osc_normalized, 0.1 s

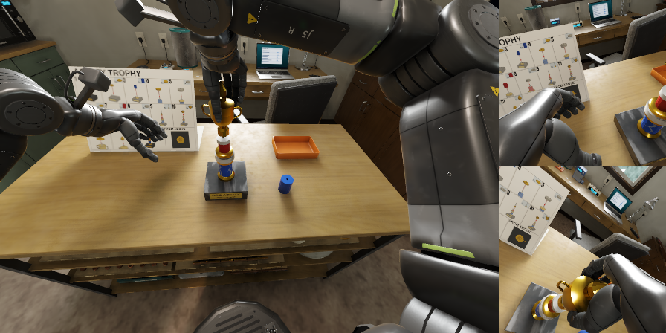R 523 -89 282, -1 0 -100, 93 -37 -1, 49, tips 15 15 124, 22 79 126, 4 79 125, -12 74 121, -27 75 110. L 554 78 184, -8 -47 -88, -98 17 0, 75, tips 15 -2 124, 21 -92 125, 4 -92 125, -12 -92 121, -28 -94 108. Base. Camera 157 -27 469, 65 -26 -71, -32 -95 5

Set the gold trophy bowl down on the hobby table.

[-0.001, -0.001, 0.018, 0.000, 0.000, 0.000, 0.30, 0.000, 0.000, 0.000, 0.000, 0.000, 0.000, 0.000, 0.000, 0.000, 0.000, -0.006, 0.000, 0.000, -0.006, 0.000, 0.000, 0.000, 0.000, 0.000, 0.000, 0.000, -0.58, 0.000, 0.000, 0.000, 0.000, 0.000, 0.000, 0.000, 0.000, 0.000, 0.000, 0.000, 0.000, 0.000, 0.000, 0.000, 0.000, 0.000, 0.000]
